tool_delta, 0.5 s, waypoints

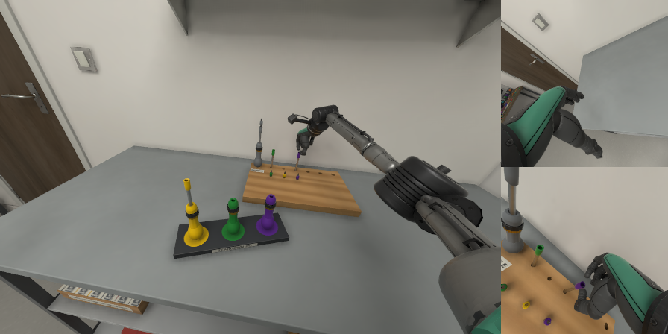R 236 316 668, 0 100 0, -2 0 100, 13, tips 17 27 106, 18 66 108, 6 43 74, -10 40 66, -22 39 60. L -461 147 206, 0 100 0, 35 0 -94, 96, tips 15 12 123, 21 -106 124, 4 -106 125, -13 -107 122, -28 -104 102. Base. Head -20 23. Camera 435, 3 51 86, 100 -5 0

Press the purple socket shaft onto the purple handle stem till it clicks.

R501500514500500500501t500500499i500499500m500500500r500500500l500500500 L500500500 B500500500
